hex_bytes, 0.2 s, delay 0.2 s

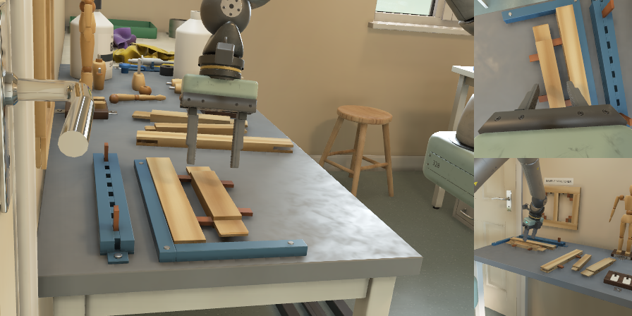R -10 280 818, 1 94 -33, -99 -4 -13, 56. Camera 1121, 3 32 95, 100 -9 0

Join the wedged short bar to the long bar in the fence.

7FF80683B8067FC7EF7E6
